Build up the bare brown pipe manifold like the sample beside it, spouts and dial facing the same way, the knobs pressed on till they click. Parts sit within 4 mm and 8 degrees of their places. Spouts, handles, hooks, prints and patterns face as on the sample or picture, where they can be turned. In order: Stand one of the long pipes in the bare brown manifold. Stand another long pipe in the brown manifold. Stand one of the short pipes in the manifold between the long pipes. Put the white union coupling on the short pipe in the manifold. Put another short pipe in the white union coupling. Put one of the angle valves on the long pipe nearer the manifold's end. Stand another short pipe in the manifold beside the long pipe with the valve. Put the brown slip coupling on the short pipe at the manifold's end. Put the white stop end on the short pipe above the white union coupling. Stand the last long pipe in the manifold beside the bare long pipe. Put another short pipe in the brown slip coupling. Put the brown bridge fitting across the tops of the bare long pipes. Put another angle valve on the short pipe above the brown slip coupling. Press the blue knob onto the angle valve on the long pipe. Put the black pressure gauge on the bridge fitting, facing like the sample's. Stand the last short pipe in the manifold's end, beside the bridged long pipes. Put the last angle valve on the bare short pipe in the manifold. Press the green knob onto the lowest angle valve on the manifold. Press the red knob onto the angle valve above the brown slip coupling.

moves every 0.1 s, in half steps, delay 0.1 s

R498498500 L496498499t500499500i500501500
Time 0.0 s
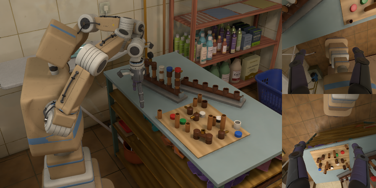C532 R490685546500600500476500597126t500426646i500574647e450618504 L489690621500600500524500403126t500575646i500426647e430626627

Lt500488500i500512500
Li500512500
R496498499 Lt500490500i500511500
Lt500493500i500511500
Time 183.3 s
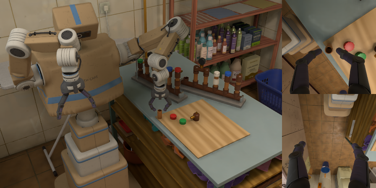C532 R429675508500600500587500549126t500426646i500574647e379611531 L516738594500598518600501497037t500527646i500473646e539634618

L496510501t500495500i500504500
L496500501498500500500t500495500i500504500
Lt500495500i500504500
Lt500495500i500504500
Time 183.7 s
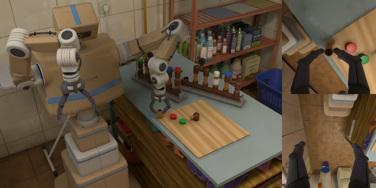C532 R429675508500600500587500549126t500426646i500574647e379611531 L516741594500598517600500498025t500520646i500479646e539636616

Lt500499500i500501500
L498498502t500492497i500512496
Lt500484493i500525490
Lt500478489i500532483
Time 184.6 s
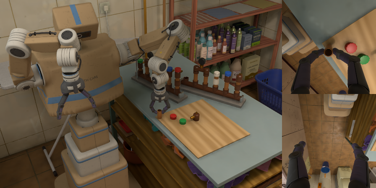C532 R429675508500600500587500549126t500426646i500574647e379611531 L516741594500599517600500498018t500516645i500482646e539636616

L500446502t500460472i500554456e498480530
L511424510500498500500t500460471i500554454e503480553
L528412518500496500500t500460471
L550420531500492500500t500461472i500555454e493472578
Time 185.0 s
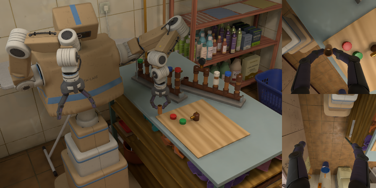C532 R429675508500600500587500549126t500426646i500574647e379611531 L518731595500599517600500498016t500515645i500482646e539632623

L569438542502490500500e487472577
L580456547502488500500e481474568
L586468552500488500500e476474555
L589470557500486498500e475476547
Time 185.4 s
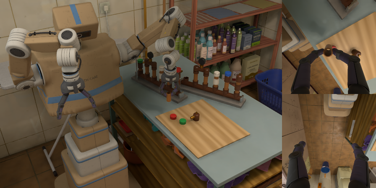C532 R429675508500600500587500549126t500426646i500574647e379611531 L532718603498599516600501506016t500515644i500482646e537627642

L585470560502486498500e475478533
L579470569502486498500e478482531
L570470578500486498500e474478529
L561470587500486498500e474482531
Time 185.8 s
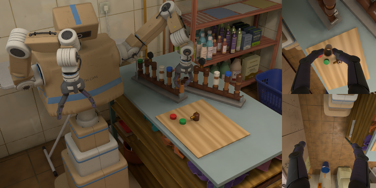C532 R429675508500600500587500549126t500426646i500574647e379611531 L550712616495599515599502516016t500515644i500482646e532623652

L548468593502486498500
L535468600502484498500e474486531
L524470606502484498500e466478528
L511470609502486498500e464482527
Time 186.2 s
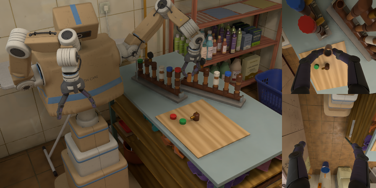C532 R429675508500600500587500549126t500426646i500574647e379611531 L561706636493599514596503527016t500515644i500482646e526620660

L501470607502488498500
L497474609504486499500
L497486609504486501500
L497518594504488501500
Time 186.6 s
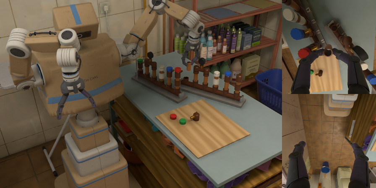C532 R429675508500600500587500549126t500426646i500574647e379611531 L562701659491599513593503537016t500515644i500482646e518617668

L498554576502492500500
L498578546502496498500
L499588522502498498500
L497574506
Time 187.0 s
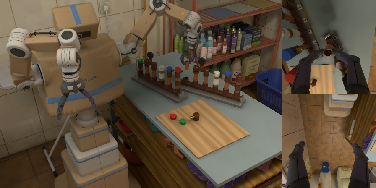C532 R429675508500600500587500549126t500426646i500574647e379611531 L562711675490599513590504543016t500515644i500482646e518623676

L498550502
L496524501
hold
Lt500461473i500555452
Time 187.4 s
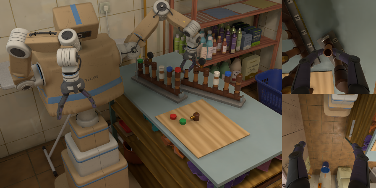C532 R429675508500600500587500549126t500426646i500574647e379611531 L562724675490599514590503544016t500515644i500482646e522629679

hold
L498498502t500461472i500555454
L498504502
L498512502
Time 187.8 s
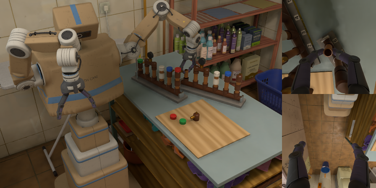C532 R429675508500600500587500549126t500426646i500574647e379611531 L562724675490599514590503543016t500515644i500482646e522629679

L498520502
L498526500
L498530500
L498526502
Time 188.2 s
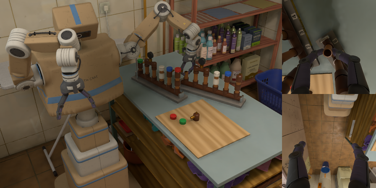C532 R429675508500600500587500549126t500426646i500574647e379611531 L562728675490599514590503544016t500514644i500481645e523631680

L500522502
L500522502
L498518502
hold
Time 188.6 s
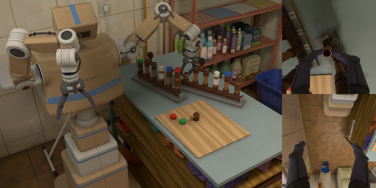C532 R429675508500600500587500549126t500426646i500574647e379611531 L563730675490599514590503544016t500513643i500480645e524633680

L498514502500500502500
hold
L498514502
L498514502500500500500
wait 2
L500496502
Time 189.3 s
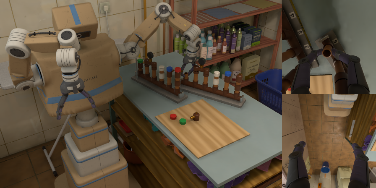C532 R429675508500600500587500549126t500426646i500574647e379611531 L563730675489598514590503544016t500512643i500480645e525633679

L497492504
hold
hold
hold
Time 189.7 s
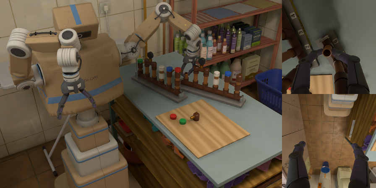C532 R429675508500600500587500549126t500426646i500574647e379611531 L563730675489598514590504544016t500512643i500480646e524633679

L496496499500500500500
hold
hold
hold
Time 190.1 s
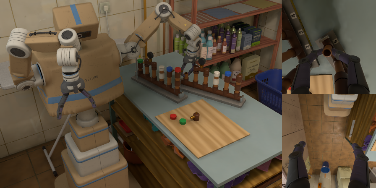C532 R429675508500600500587500549126t500426646i500574647e379611531 L562730675489598514590504544016t500513643i500480646e524632679

L496496501t500476487i500541477
L498496502t500496498i500508498
L497496504500500498500t500501500i500499500
Lt500503500i500497500
Lt500509501i500494500
Lt500518502i500488500
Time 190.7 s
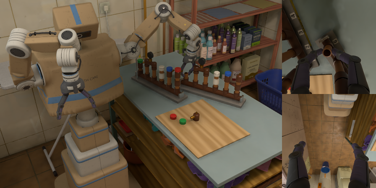C532 R429675508500600500587500549126t500426646i500574647e379611531 L562729676489598514590504544022t500516644i500477647e524632680

hold
Lt500509501i500494500
Li500499500
hold
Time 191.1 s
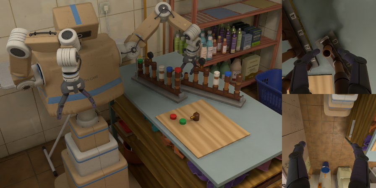C532 R429675508500600500587500549126t500426646i500574647e379611531 L562729676489598514590504544049t500533646i500467647e524632680

hold
Lt500501500
L498488500
L498466500
L498438502
L498414502
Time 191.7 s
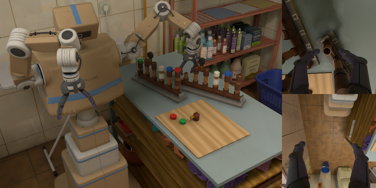C532 R429675508500600500587500549126t500426646i500574647e379611531 L563725676490599514590503544050t500534646i500467647e523631679

L498398500
L497394495500498500500
L497402481500492500500
L499424451500482498500
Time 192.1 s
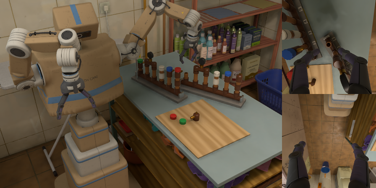C532 R429675508500600500587500549126t500426646i500574647e379611531 L563703675490599514589503545050t500534646i500467647e517620674

L500462425499474494500e501480464
L500502409499468494500e511496477
L497532405497468494500
L499542405497468494500
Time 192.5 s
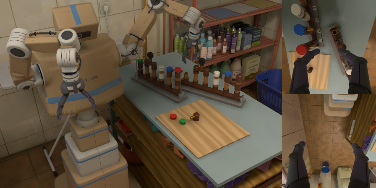C532 R429675508500600500587500549126t500426646i500574647e379611531 L563698658491599512578499562050t500534646i500467647e516615666

L499544405497466494500
L499542403497466494500
L498542401495464493500
L497542403495464493500
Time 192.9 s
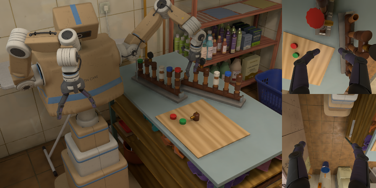C532 R429675508500600500587500549126t500426646i500574647e379611531 L564708636494599509560496580050t500534646i500467647e525621664

L499542403495466493500
L499540405495468493500
L499540405495466493500
L501542403493466493500
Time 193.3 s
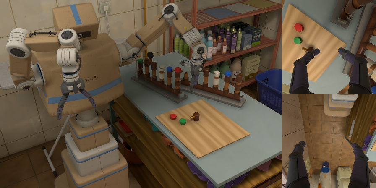C532 R429675508500600500587500549126t500426646i500574647e379611531 L564718614497600506538496593050t500534646i500467647e535627654

L501544405493466495500
L500544411495468495500
L500544425495474495500
L499544451494484497500
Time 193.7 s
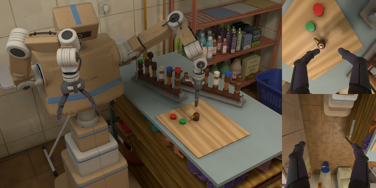C532 R429675508500600500587500549126t500426646i500574647e379611531 L565728594499600503513497599050t500534646i500467647e541632638

L499534478496492497500
L499514494
hold
L498496502498500500500
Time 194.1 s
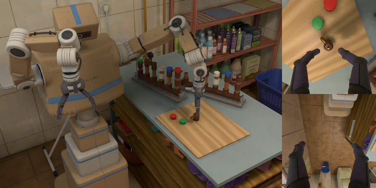C532 R429675508500600500587500549126t500426646i500574647e379611531 L565734589500600501507499600050t500534646i500467647e543636632

hold
L498506500t500496500i500505500
L498530500
L498546500498500500500t500496500i500505500
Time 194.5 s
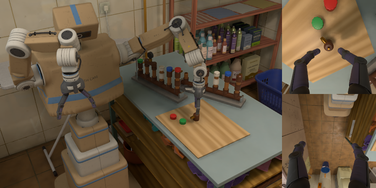C532 R429675508500600500587500549126t500426646i500574647e379611531 L565736589500600501507499600046t500532646i500469647e543637632

L498544500t500496500i500505500
L498530502t500496500i500505500
L498512502t500496500i500505500
Lt500496500i500505500
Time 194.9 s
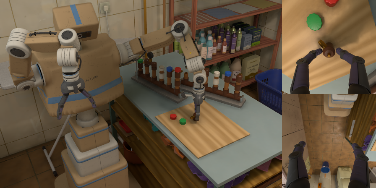C532 R429675508500600500587500549126t500426646i500574647e379611531 L565745589500600500507500600035t500527646i500475647e545642630

Lt500496500i500505500
Lt500501500i500501499
Lt500493498i500511496
Lt500485495i500523491
Lt500477491i500532485
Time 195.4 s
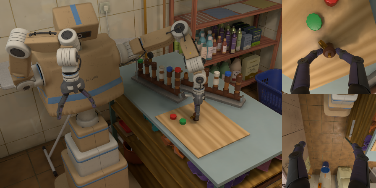C532 R429675508500600500587500549126t500426646i500574647e379611531 L565745589500600500507500600030t500525646i500478646e545642630

hold
Lt500477491i500531486
hold
Lt500478491
hold
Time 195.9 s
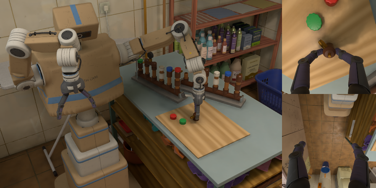C532 R429675508500600500587500549126t500426646i500574647e379611531 L565745589500600500507500600027t500523645i500479646e545642630

L498488502500502500500t500470485i500543475
L497466504500504500500t500459474i500555457
L500446514500512500500t500458473i500555455
L505434537500532500500i500556455
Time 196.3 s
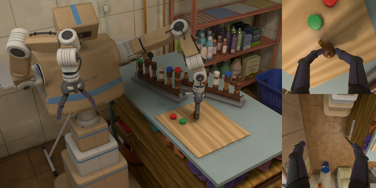C532 R429675508500600500587500549126t500426646i500574647e379611531 L565741589500600500510500599026t500522645i500479646e545641631

L510434556500548500500t500459475
L513446566500556498500t500460475
L513458568502560498500
L513462568502562500500
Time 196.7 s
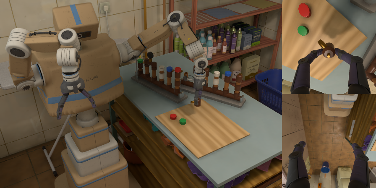C532 R429675508500600500587500549126t500426646i500574647e379611531 L568729600500600499540501592025t500521644i500479646e541634643

L515462569502562500500
L513462568502562498500
L509462570502562498500
L507462570502562500500
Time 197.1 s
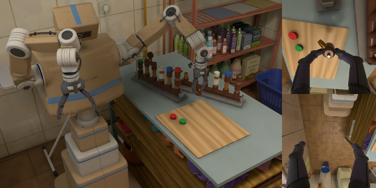C532 R429675508500600500587500549126t500426646i500574647e379611531 L572721617500600499581500558025t500521644i500479646e536629654

L503462567502562500500
L499460568502564498500
L495462566502560498500
L493462568504562501500
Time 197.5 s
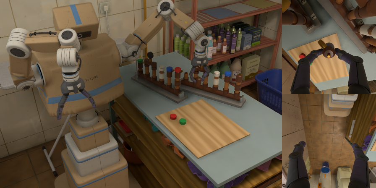C532 R429675508500600500587500549126t500426646i500574647e379611531 L573713632501600500599499515025t500521644i500479646e529624662

L491462567504562501500e469482522
L487462567502562500500e473498537
L483462568502562500500e474504541
L479462568502562500500e468494530
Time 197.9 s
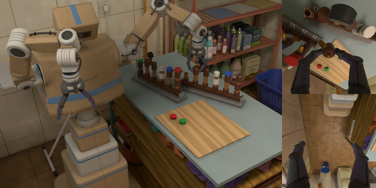C532 R429675508500600500587500549126t500426646i500574647e379611531 L570705647501600500595500468025t500521644i500479646e521620669

L477462565502562500500e465486519
L475462565504562501500e467486518
L475464567504562501500e464484511
L475470565502562500500
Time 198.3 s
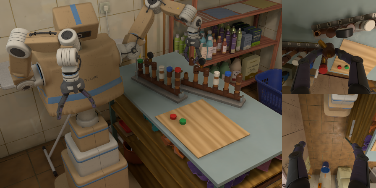C532 R429675508500600500587500549126t500426646i500574647e379611531 L566698661501600501570500429025t500521644i500479646e513618675

L477490561502560500500
L481532552502548500500e493524535
L485570538502536502500e509548552
L491590521
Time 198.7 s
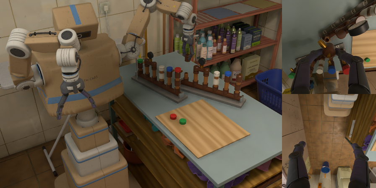C532 R429675508500600500587500549126t500426646i500574647e379611531 L561701673501600501537501407025t500521644i500479646e506618680

L495584505502506500500
L496564497
L496540499500500498500
L496516501
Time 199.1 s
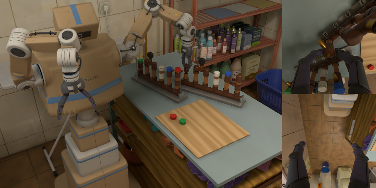C532 R429675508500600500587500549126t500426646i500574647e379611531 L561717675501600502532502405025t500521644i500479646e510628687

hold
hold
L498496500
L498498500500498498500
L498500500500496498500
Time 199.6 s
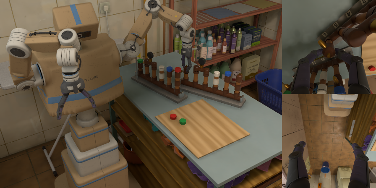C532 R429675508500600500587500549126t500426646i500574647e379611531 L561719675501600502532501405025t500521644i500479646e510629688

L498504500
L498508500
L498512500
L498512500
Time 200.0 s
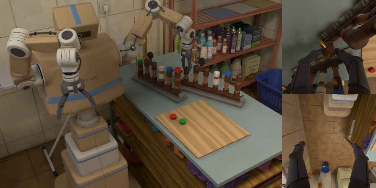C532 R429675508500600500587500549126t500426646i500574647e379611531 L561721675502600502534501406025t500521644i500479646e511630689

L498516500
L498522500
L498516500
hold
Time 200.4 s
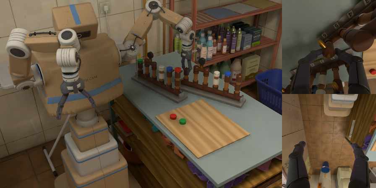C532 R429675508500600500587500549126t500426646i500574647e379611531 L561723675502600503534502406025t500521644i500479645e512631689

hold
hold
L498510500
L498516500
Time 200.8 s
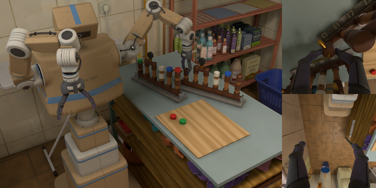C532 R429675508500600500587500549126t500426646i500574647e380611531 L561724675502600503534502406025t500521644i500479645e512631689

L496518499
L496518499
L496516499
hold
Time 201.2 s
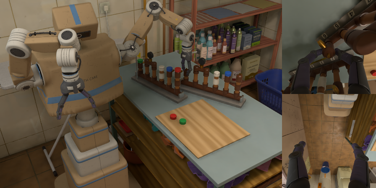C532 R429675508500600500587500549126t500426646i500574647e379611531 L561725675502600503534502406025t500521644i500479645e512632689

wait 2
L498494502500500500500
L496492501
L496494499
hold
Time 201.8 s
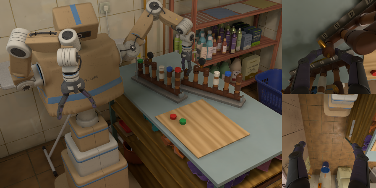C532 R429675508500600500587500549126t500426646i500574647e379611531 L561725675502600503534502406025t500521644i500479646e512632689

hold
hold
Lt500468483i500548470
Lt500488496i500519494
